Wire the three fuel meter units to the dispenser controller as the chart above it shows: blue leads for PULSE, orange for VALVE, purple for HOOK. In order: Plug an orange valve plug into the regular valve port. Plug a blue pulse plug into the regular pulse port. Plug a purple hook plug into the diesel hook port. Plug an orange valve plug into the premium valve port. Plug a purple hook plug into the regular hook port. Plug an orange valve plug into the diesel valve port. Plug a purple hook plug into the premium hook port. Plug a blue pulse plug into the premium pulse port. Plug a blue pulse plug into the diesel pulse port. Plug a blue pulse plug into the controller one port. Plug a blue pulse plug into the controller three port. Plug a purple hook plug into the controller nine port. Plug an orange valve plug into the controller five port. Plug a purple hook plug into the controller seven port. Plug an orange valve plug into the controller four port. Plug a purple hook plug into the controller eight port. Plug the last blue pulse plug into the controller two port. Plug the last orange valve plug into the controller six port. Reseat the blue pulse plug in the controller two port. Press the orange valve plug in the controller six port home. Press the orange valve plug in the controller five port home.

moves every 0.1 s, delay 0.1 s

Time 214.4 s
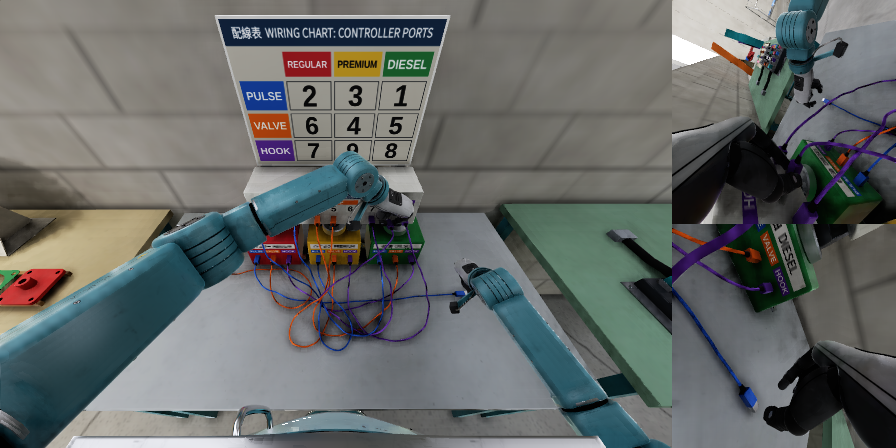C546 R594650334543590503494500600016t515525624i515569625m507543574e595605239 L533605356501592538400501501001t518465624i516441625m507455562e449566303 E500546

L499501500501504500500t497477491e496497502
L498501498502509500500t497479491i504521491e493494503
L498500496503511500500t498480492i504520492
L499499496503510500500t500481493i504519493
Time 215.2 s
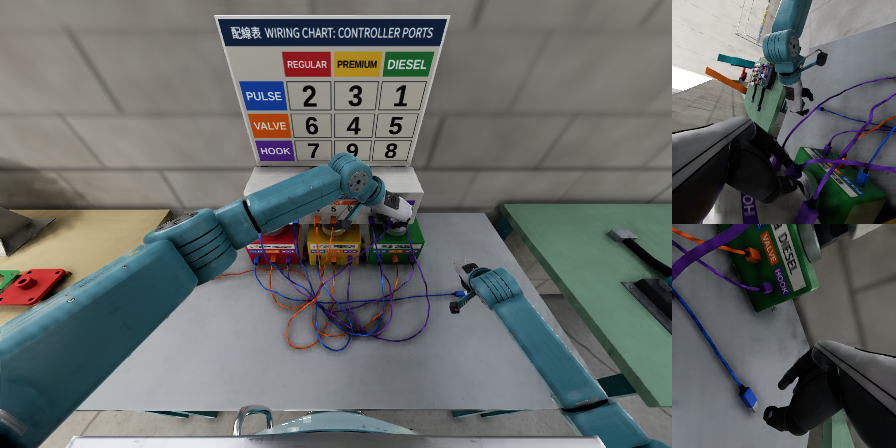C546 R594650334543590503494500600016t515525624i515569625m507543574e595605239 L533605354507591542401500517001t511464624i518441625m507455562e446565304 E500546

Lt507483494
hold
Li502516494
hold
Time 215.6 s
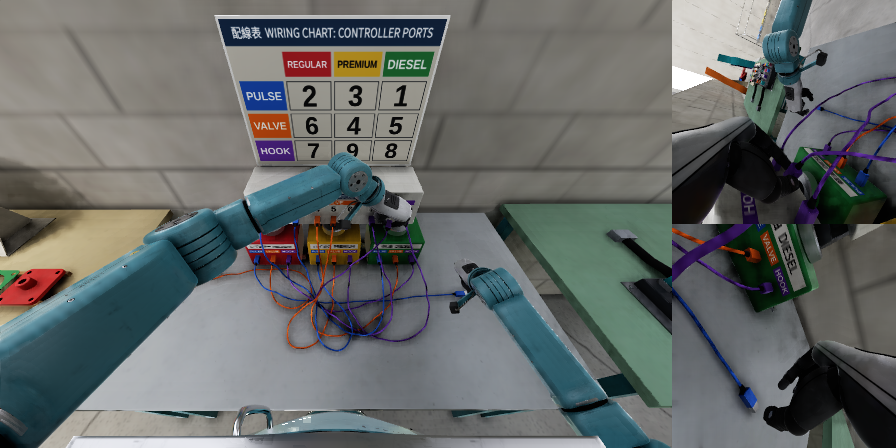C546 R594650334543590503494500600016t515525624i515569625m507543574e595605239 L533605354507591542401500517002t514465624i516441625m507455562e446565304 E500546

hold
hold
hold
hold
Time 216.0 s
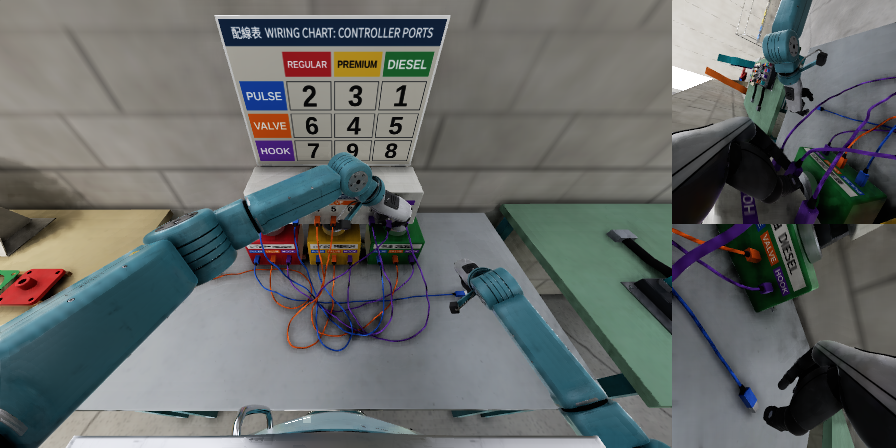C546 R594650334543590503494500600016t515525624i515569625m507543574e595605239 L533605354507591542401500517002t515465624i516441625m507455562e446565304 E500546

hold
hold
hold
hold
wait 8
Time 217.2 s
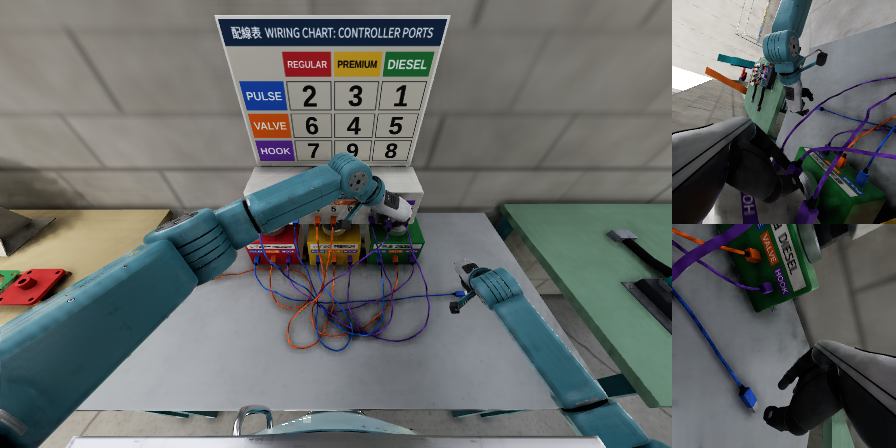C546 R594650334543590503494500600016t515525624i515569625m507543574e595605239 L533605354507591542401500517002t515465624i516441625m507455562e446565304 E500546

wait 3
L500500499499494500500
L501500499498489500500
L502500499497487500500
L502500499497487500500
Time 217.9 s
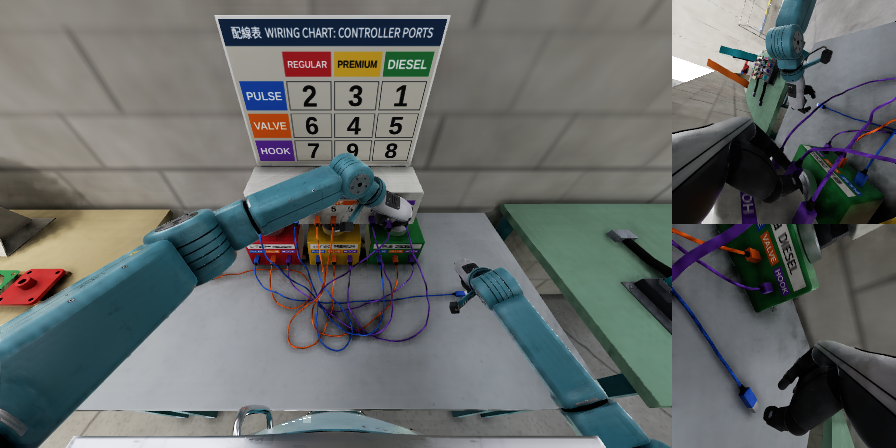C546 R594650334543590503494500600016t515525624i515569625m507543574e595605239 L533605354503591540400500507002t515465624i516441625m507455562e446565304 E500546

L501500501
L500500504500497500500
L500500506e502494502
L500500506500500500500e502492503
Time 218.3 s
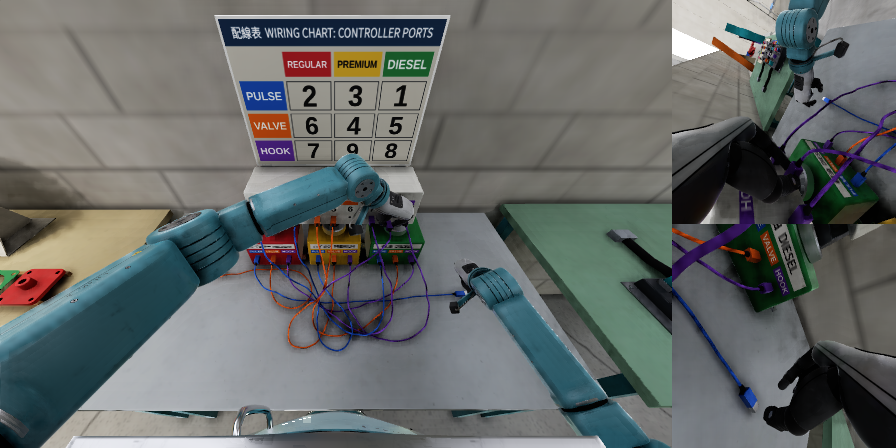C546 R594650334543590503494500600016t515525624i515569625m507543574e595605239 L533605355499592539400500497002t515465624i516441625m507455562e447564304 E500546

L500500504
hold
hold
L499500503500503500500t503475490i505524489
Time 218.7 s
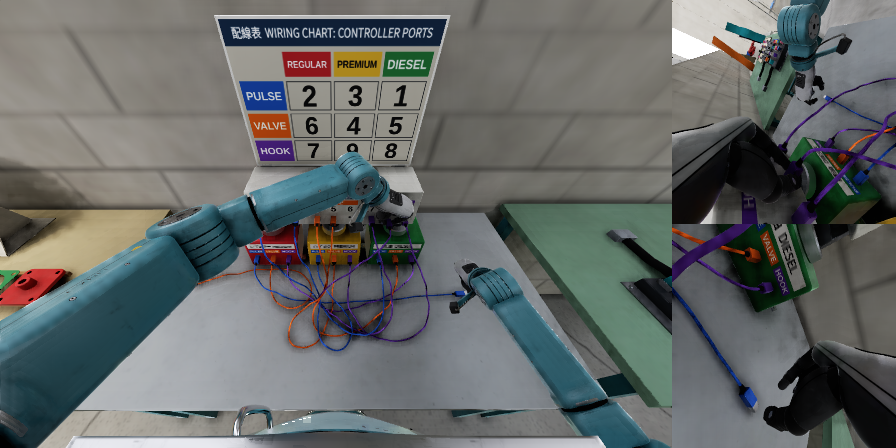C546 R594650334543590503494500600016t515525624i515569625m507543574e595605239 L533605356499592539400500497002t516465624i516441625m507455562e447563304 E500546

L498500506500506500500t503473488i505526487e501494502
L498500507500507500500t503472488i505528487e501492503
L498500507500506500500e501493502
L498501506500506500500i505527487e502494502
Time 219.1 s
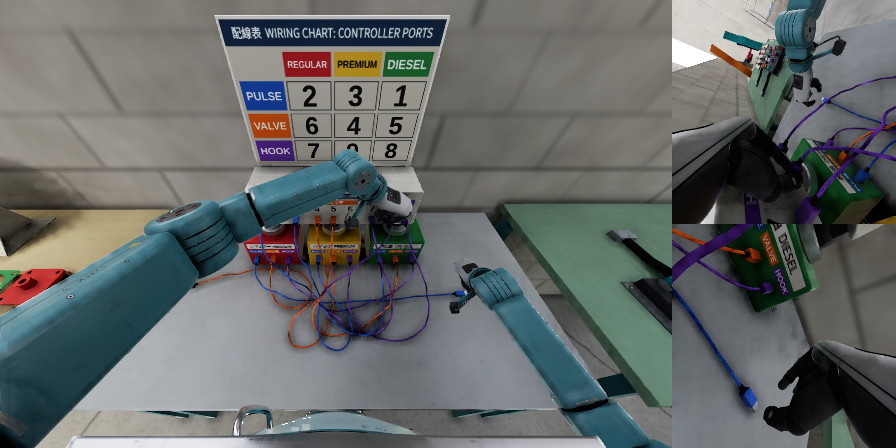C546 R594650334543590503494500600016t515525624i515569625m507543574e595605239 L533605358502592538400500505002t516465624i517441625m507455562e448561305 E500546

L498501507500505500500e503494501
L498501508500505500500e503495500
L497501509501505500500e503495501
L497502509501505500500e503495501
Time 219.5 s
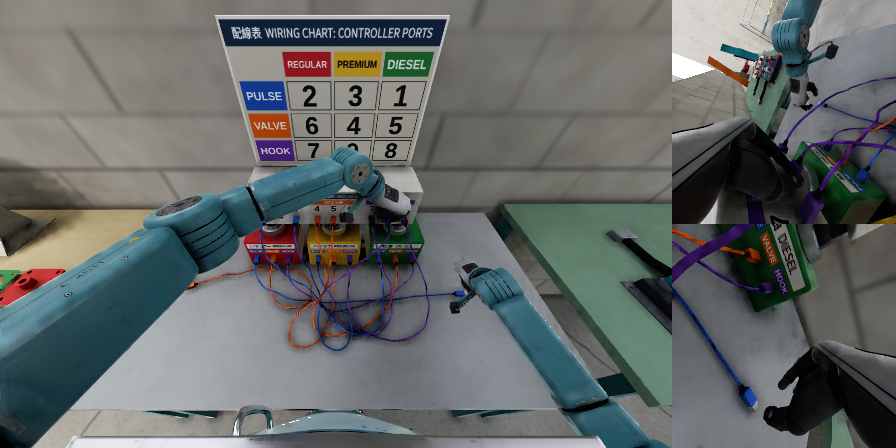C546 R594650334543590503494500600016t515525624i515569625m507543574e595605240 L533605359506593537401501513001t518465624i516441625m507455562e449559306 E500546

L497502509501504500500e504496501
hold
L497501506t498472488
hold
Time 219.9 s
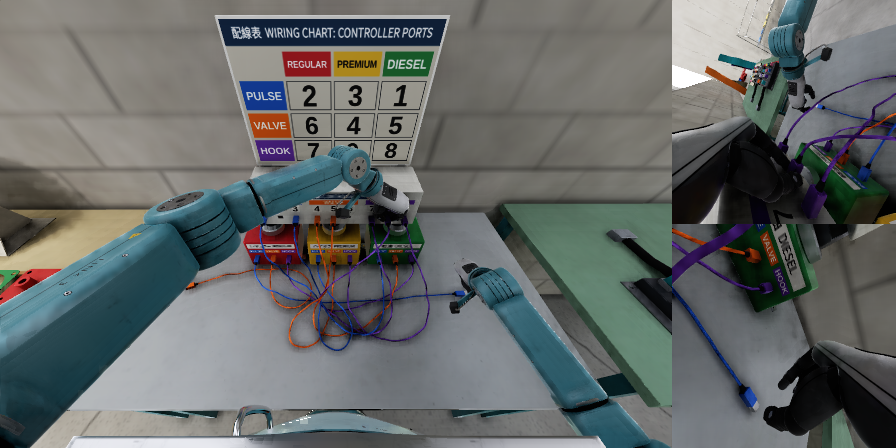C546 R594650334543590503494500600016t515525624i515569625m507543574e595605240 L533605360508592537402501518001t519464624i516441625m507455562e450558306 E500546

hold
R500513501500501501500t500501500i500498500 L497501503t499486495i503515495
R500526502500502501500t500508499i501491498m500500498 L497502500t500501500i500501500e496496503
R499529502t500501500i500498500m499500500 L498502499i500499500e496494503
R499524502500501500500t500508498i501492498m500500498 Lt500502500e498495502
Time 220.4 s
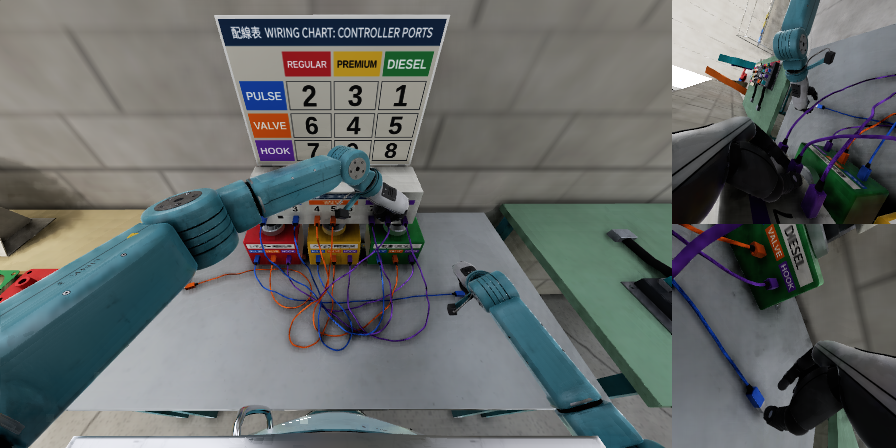C546 R594657334542591502495500600010t516529624i516564625m507543573e592607239 L532605359508592538402501518003t519465624i516439626m507455562e448556306 E500546

R499515500t499499501i499502501m500500501 L498501499t500502500i500500499
R500506500t500501501i500498501 L499499497t500503500i500499499
Rt500500501 L499489492t499508500i500494499m500501504
R500501500t500504500i500496500 L500478488t498508500i500494499
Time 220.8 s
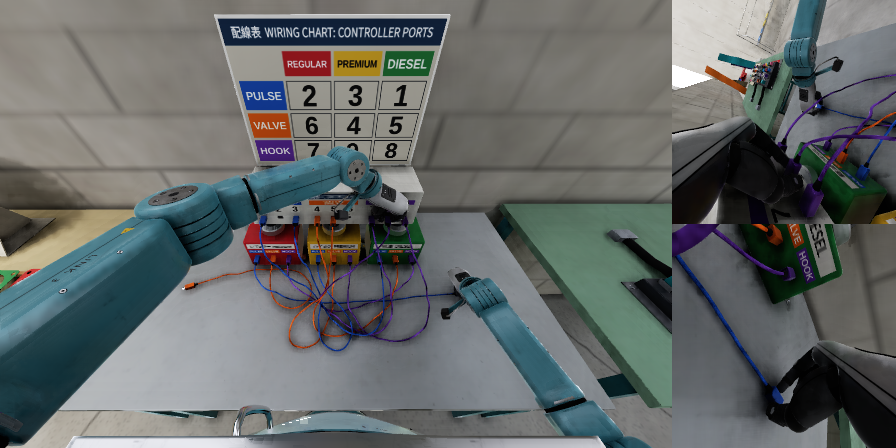C546 R594662335542591501496500600008t515530624i516563626m506543574e591607240 L532603357507592538402501518008t519468624i515435625m507455563e446555307 E500546

Rt500505500i500494500 L500472486t498506500m500501508
Ri500494500 L501474487t498503500i500499500m500501507
Rt500501500i500498500 L501483492t498501500i500501501m499500506
Rt501511497i502489496m500500498 L500494497m499500504
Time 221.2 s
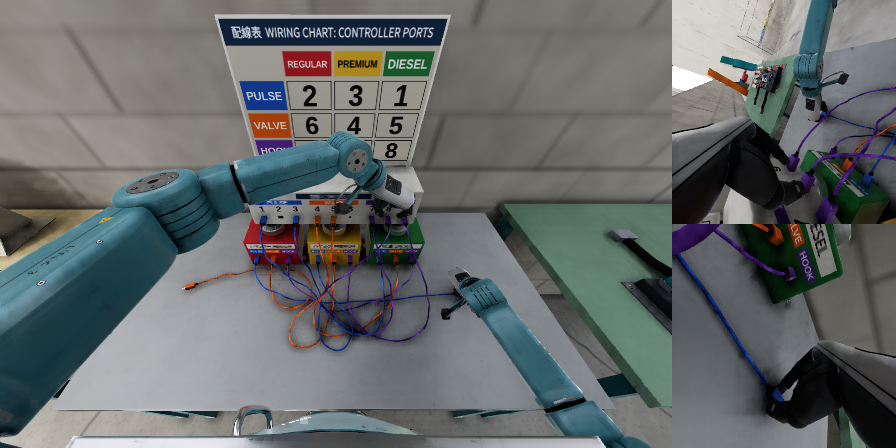C546 R594662335542591502496500600004t515533625i515560626m506543574e591607240 L532594353507592538402501518015t517474624i515431625m507457571e443550308 E500546

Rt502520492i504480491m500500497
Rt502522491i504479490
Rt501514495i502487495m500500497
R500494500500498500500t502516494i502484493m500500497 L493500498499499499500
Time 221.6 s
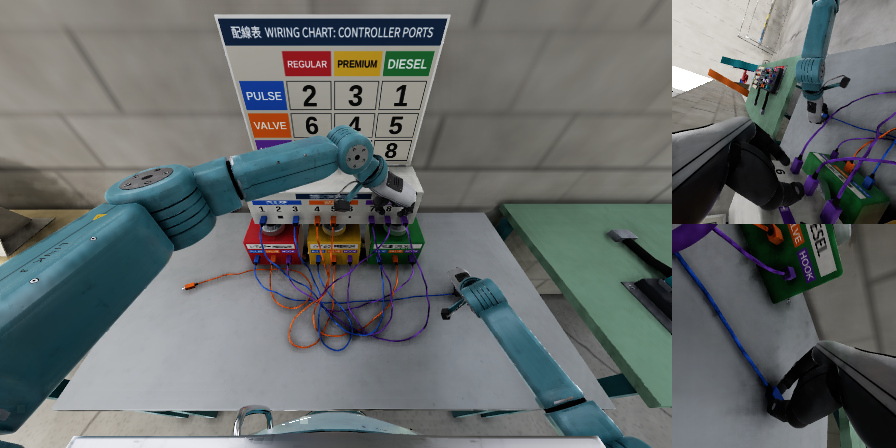C546 R594662335542591502496500600001t515534624i516558625m507543571e591607240 L532593352507592538402501518015t515475624i515431626m506457574e442550308 E500546

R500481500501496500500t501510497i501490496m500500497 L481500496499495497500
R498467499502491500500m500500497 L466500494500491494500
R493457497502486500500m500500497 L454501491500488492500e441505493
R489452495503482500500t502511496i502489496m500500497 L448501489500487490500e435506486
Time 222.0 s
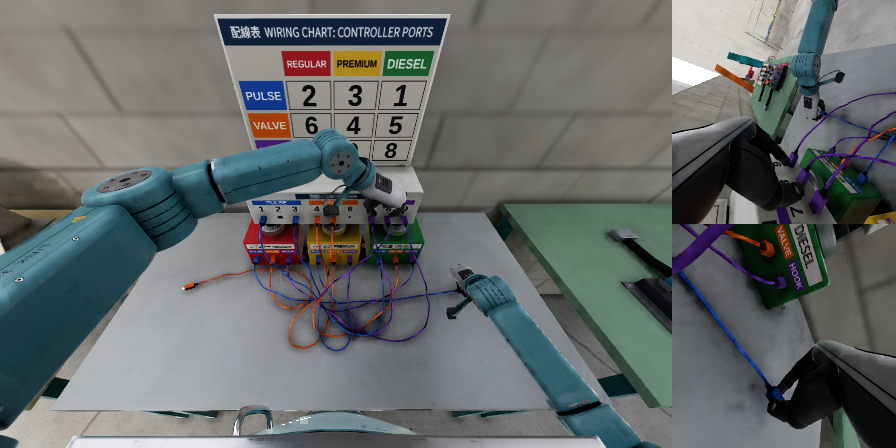C546 R593653334541591507486498599002t515534624i516559625m507544568e598603237 L522593350509592539401507509015t515475624i515431626m506457574e425551307 E500546

R485451494503481501500t502514495i502486495m500500497 L446501489500486490500
R483451494503481501500t502517494i503484494m500500497 L446501488501486491500
R482450494502481501500t502519493i503482493m500501498 L446501488501486492500
R481450494502481501500t502521492i504479491m500501498 L447501489502485492500
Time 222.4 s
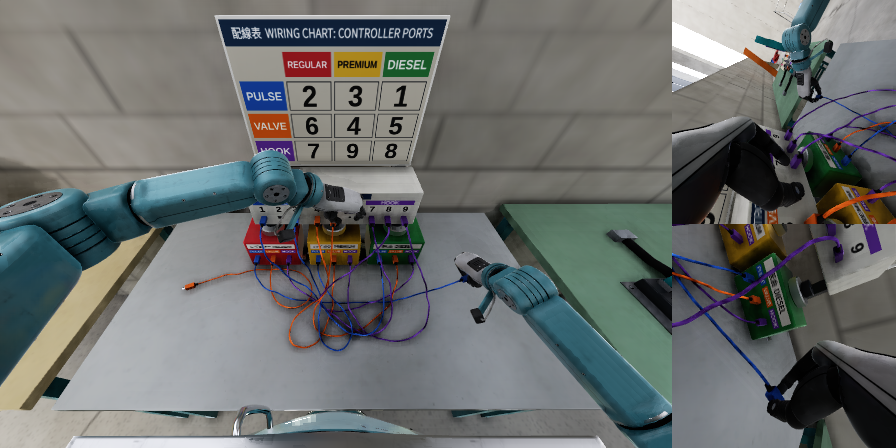C546 R587632333537590522460494592002t515534624i516559625m507544564e611593235 L499593346514589542403521489015t515475624i515431626m506457574e399556296 E500546

R480449495502481502500t503523491i504477490 L447501489502484493500
R476451497502481502500 L447501489503484494500
R470454501502481502500t503522491 L447501489503484496500
R463460504501482501500 L447501489502484497500
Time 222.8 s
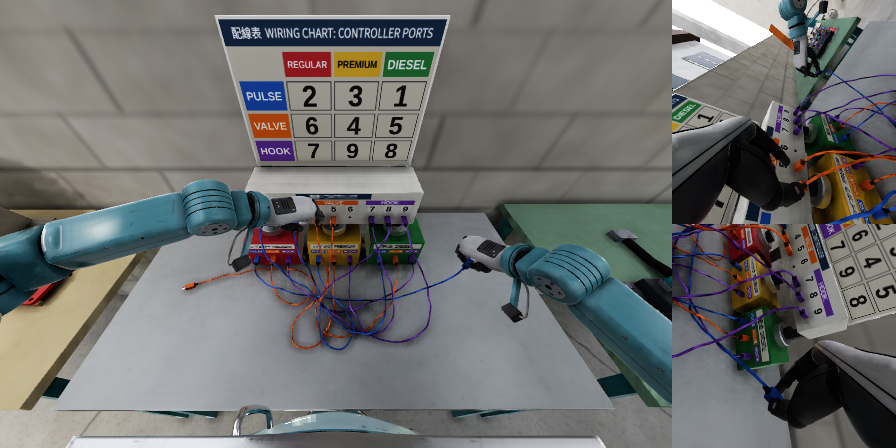C546 R575609332526590535434490575000t515536623i518557625m507545563e620582240 L474594341511586550412532465015t515475624i515431626m506457574e381561279 E500546

R458467506501483501500 L447501489502484497500
R453476506501484502500 L448501490502483498500
R449485505501484502500 L448501490502482499500
R446492504500485501500t505519493i501481491 L448502491501482500500
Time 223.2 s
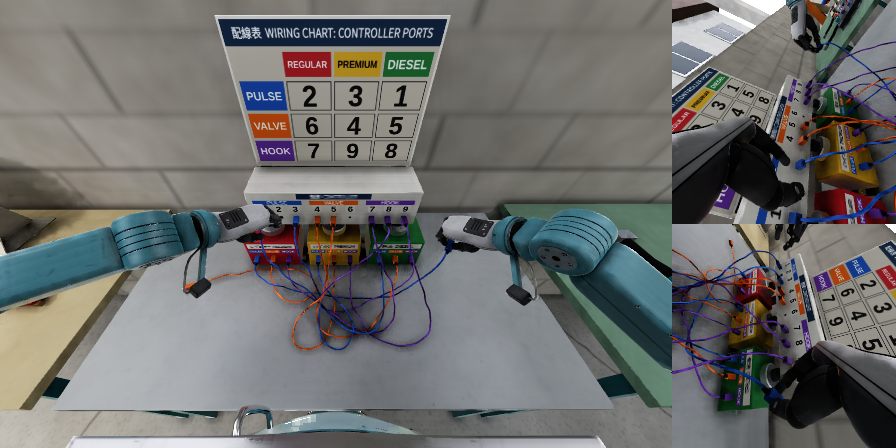C546 R555598334515590542418487556000t514537623i519557625m507545563e616583255 L451594336501584554424536446015t515475624i515431626m506457574e369558260 E500546

R445496502500486500500t505512496i500487495 L448504493500481501500
R445498503500487500500t505509498i499491497e466516534 L449507495499481502500
R446499505500487500500t505510497e463513533 L452511496498481502500
R446500507499488500500t503509497i500492497 L455517496498481502500
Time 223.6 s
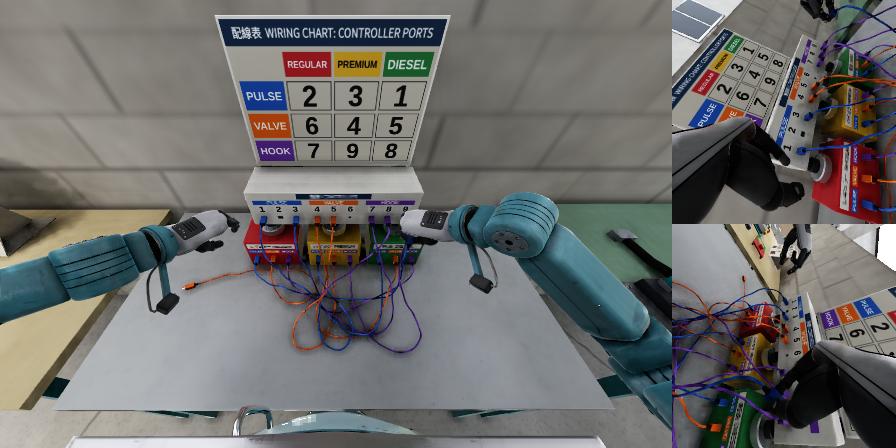C546 R534597335508590543410488541001t516535624i516557625m507545563e602589270 L431596334487584552439535429015t515475624i515431626m506457574e364550248 E500546

R445499508499489499500 L458522498497481502500
R445499508500489499500t501512496i502488496 L462527500496482502500
R445499509500490499500t502515495i503486495 L466530503495482502500
R445500509499491498500t502517494i503483493 L470532505495482502500
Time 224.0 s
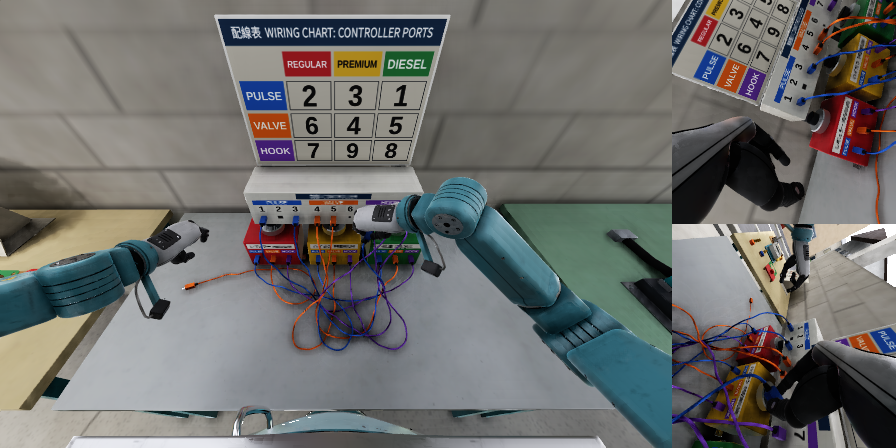C546 R511597339502590543404490526002t517535624i516558625m507545563e584590283 L413606333472586542460530413015t515475624i515431626m506457574e364551246 E500546

R445499508499491498500t502520493i503480492 L474534507494482502500e506517515
R445499508500492498500t502522491i503478490 L476535509494482502500
R445499508500493498500t503524491i505477490 L477534510494482502500
R445499508500493498500 L477535509493482501500
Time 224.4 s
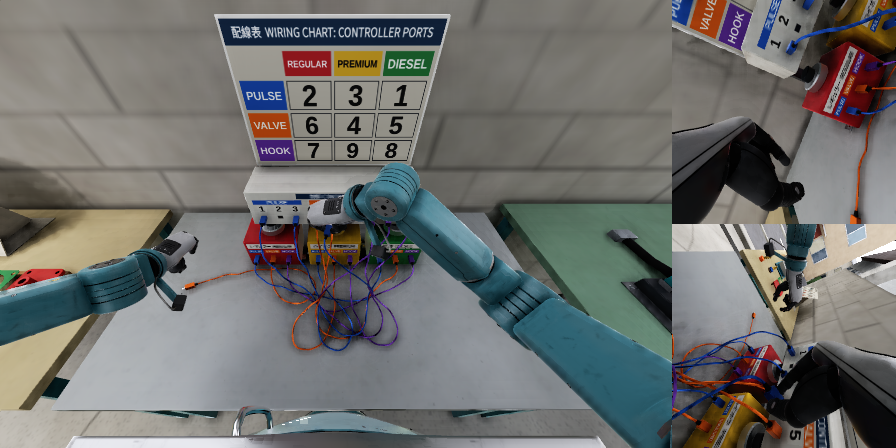C546 R487597342501591542401494514002t517535624i518558625m507545563e565585293 L402620336461588526484521404015t515475624i515431626m506457574e367559252 E500546

R445498508500493498500 L478534509493483500500
R449503510500493497500e461475514 L478533509493483500500
R458513515500493497500e472469515 L478533509493483499500
R473519519500495498500e483473512 L478532509493483499500
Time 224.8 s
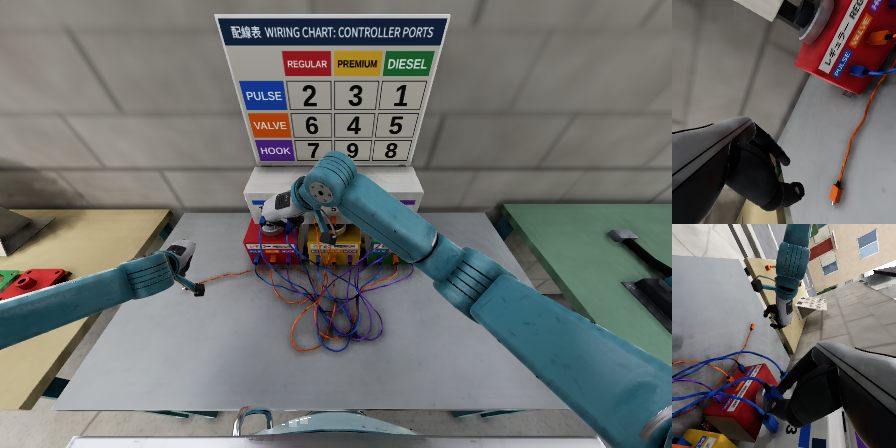C546 R465598346501591542400499504002t516535624i516558625m507545563e548575299 L392635339457590506509511401015t515475624i515431626m506457574e373568259 E500546

R489520518e493484507 L479531509493483499500
R498516513e500493503 L482527507494486499500
Re502498501 L485520506496490499500
Rt502517493i503483493 L490513504498495500500
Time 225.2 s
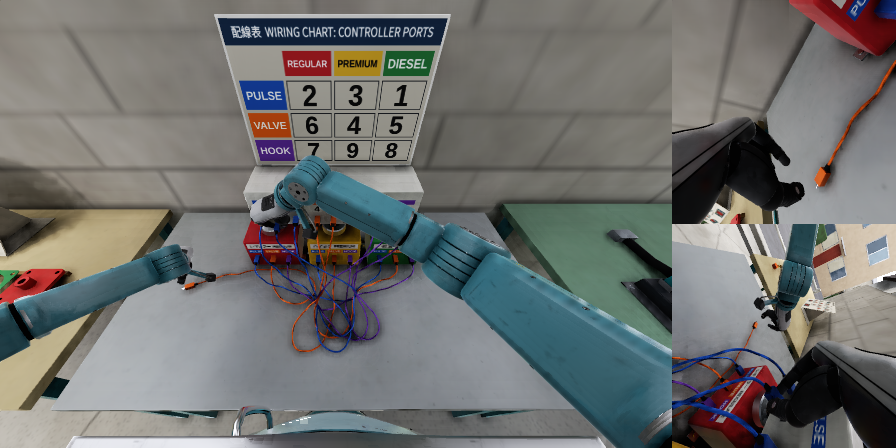C546 R460605353501591542400501500002t516535624i516558625m507545563e546570301 L383647341459590487531501405015t515475624i515431626m506457574e379574265 E500546

Rt501510497i502490497 L496506502500498500500
hold
hold
hold
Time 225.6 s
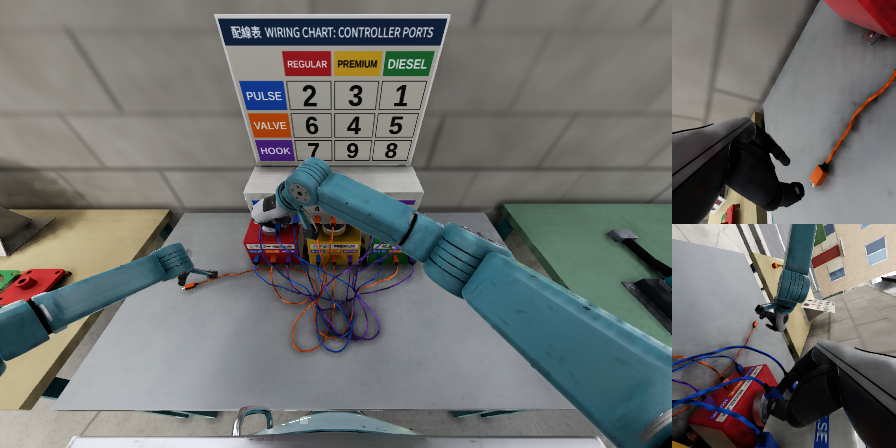C546 R460605353501591542400500500003t516534624i516559625m507545563e546570301 L382650342460591485534500406015t515475624i515431626m506457574e380575266 E500546

hold
hold
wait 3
R500500502495499502500e499493503
R500499504489499504500e497486506
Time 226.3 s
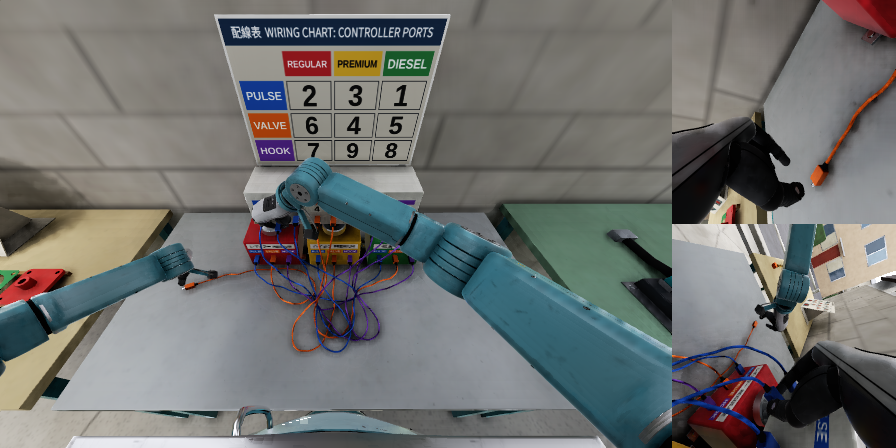C546 R460606353499592539400499500003t516534624i516559625m507545563e546569301 L382650342460590486534500406015t515475624i515431626m506457574e380575266 E500546

R500498506486499505500e494484506 L500500500
R500498505487499504500e492486504
R500498503492499503500t502512496i502489496e495491503
Rt502515495i502486495
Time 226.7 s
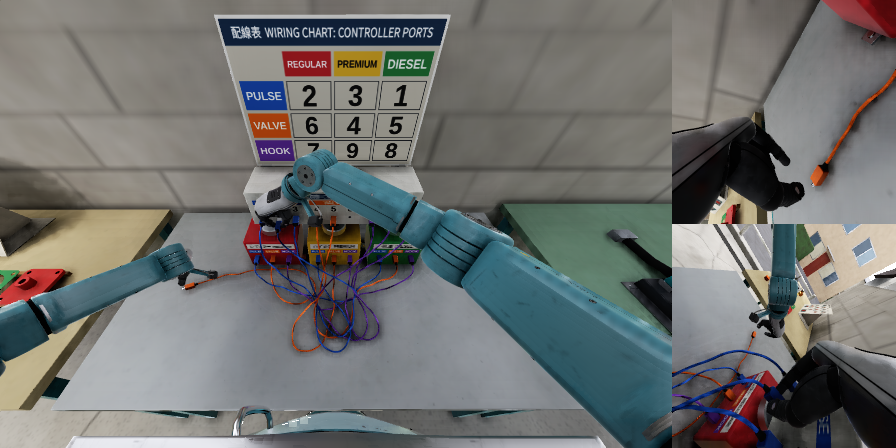C546 R460605354494597523400494499003t516534624i516559625m507545563e544564303 L382650342460590486534500406015t515475624i515431626m506457574e380575266 E500546

Rt502513496i502488496
Rt502511496i501490496
hold
hold
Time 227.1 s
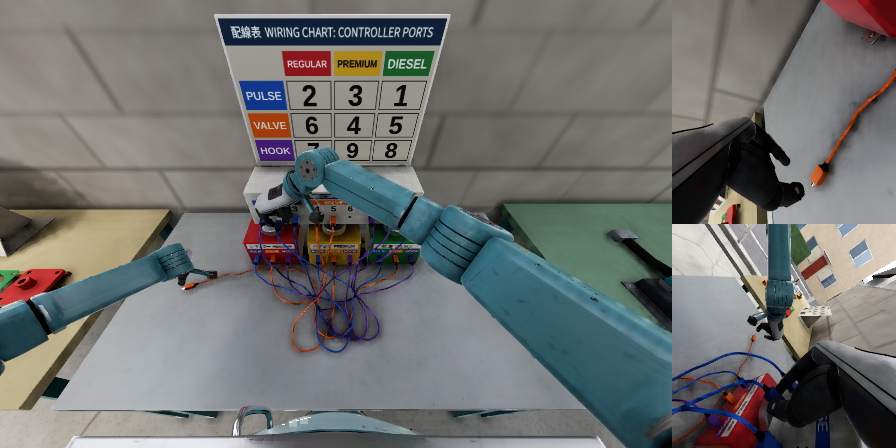C546 R460605354493597523400493499003t516534624i516559625m507545563e544564303 L382650342460590486534500406015t515475624i515431626m506457574e380575266 E500546

Rt502511497
hold
hold
hold
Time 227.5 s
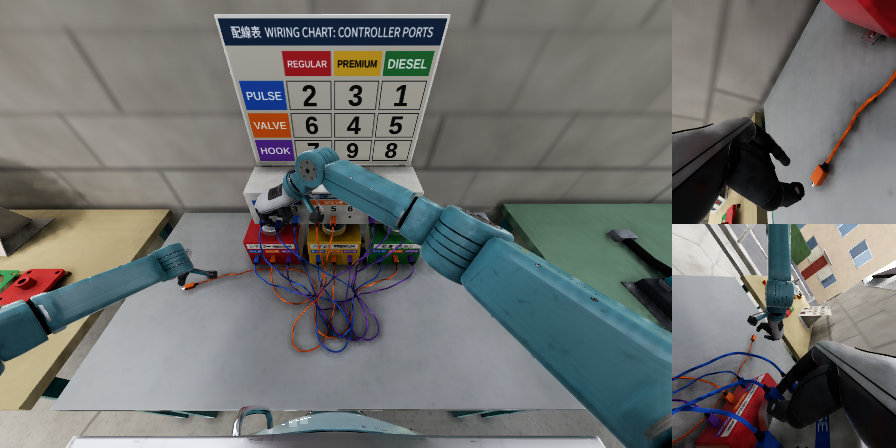C546 R460605354493597523400493499003t516533624i516558625m507545563e544564303 L382650342460590486534500406015t515475624i515431626m506457574e380575266 E500546

hold
hold
hold
hold
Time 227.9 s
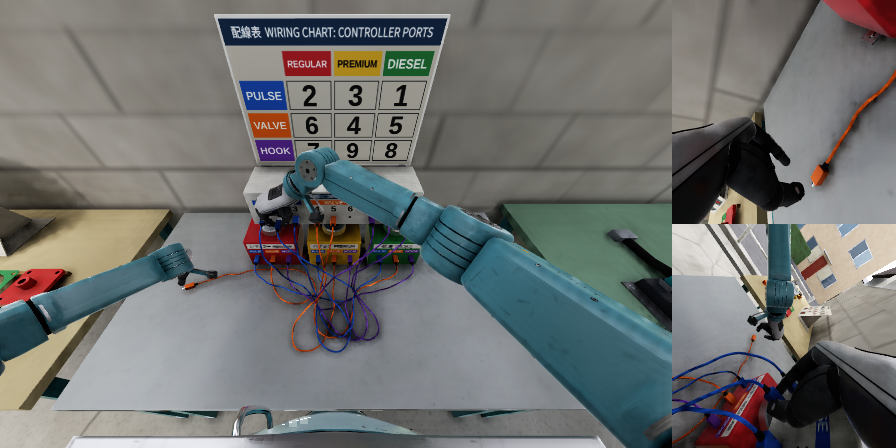C546 R460605354493597523400493499003t516533624i516558625m507545563e544564303 L382650342460590486534500406015t515475624i515431626m506457574e380575266 E500546

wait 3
R499500501497502499500
R499499501494504497500
R499499503e493489501
R500499505e496490502
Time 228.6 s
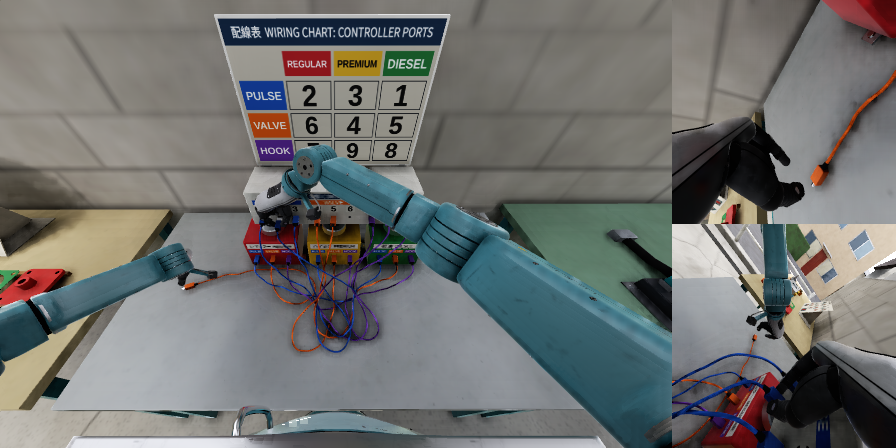C546 R460605355497598518400496503003t516533624i516558625m507545563e541561303 L382650342460590486534500406015t515475624i515431626m506457574e380575266 E500546

R501500506500501500500e498492502
R500500506e496494501
hold
hold
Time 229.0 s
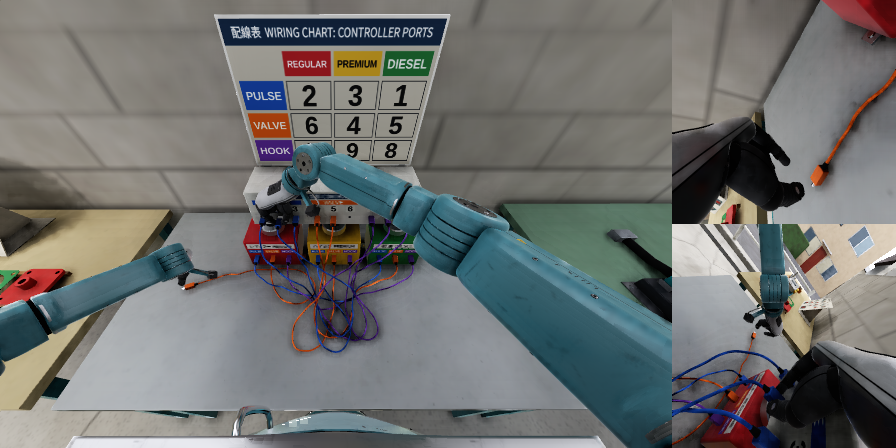C546 R460605357497598518400496504003t516533624i516558625m507545563e540559304 L382650342460590486534500406015t515475624i515431626m506457574e380575266 E500546

R500500502t502514495i502489496
Rt502517494i502486495
Rt502519493i502484494
R500500502500498500500t502525490i503477490
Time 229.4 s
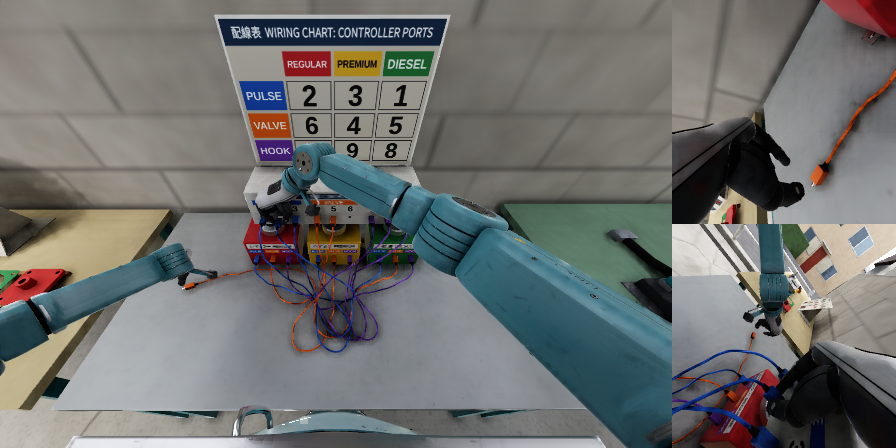C546 R460605357497598518400496504002t517534624i516558625m507545563e540558304 L382650342460590486534500406015t515475624i515431626m506457574e380575266 E500546

R501500504500495500500t503528488i505474488
R502500506500494500500
R501501506500494500500e489491499
R501501506500494500500e489489498
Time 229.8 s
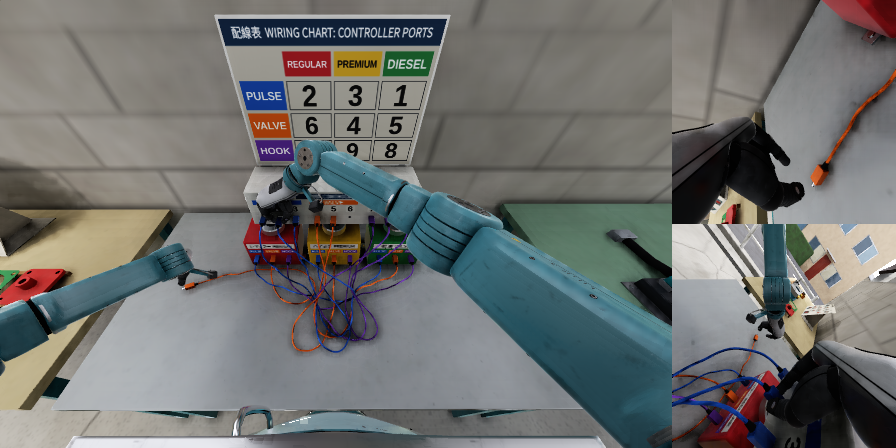C546 R460605358495598517400496496002t517535624i516558625m507545563e536556303 L382650342460590486534500406015t515475624i515431626m506457574e380575266 E500546

R502501507501495500500e488490499
R502501507501495500500
R503501508501495500500
R503502508500496500500t499527488
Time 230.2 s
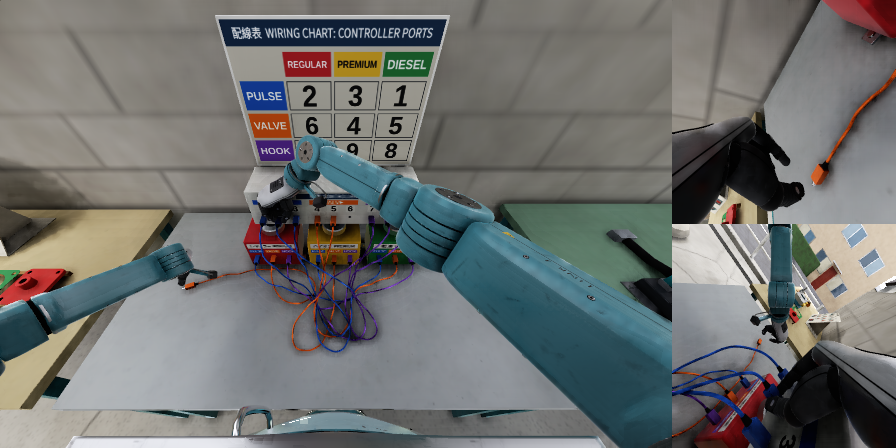C546 R460605359493598517401495487001t520535624i516558625m507545563e531553303 L382650343460590486534500406015t515475624i515431626m506457574e380575267 E500546

R503502507501497499500e472487491
R504501506501498499500t496525488i505473487e478487491
R504501504501499500500e487494495
R503501504
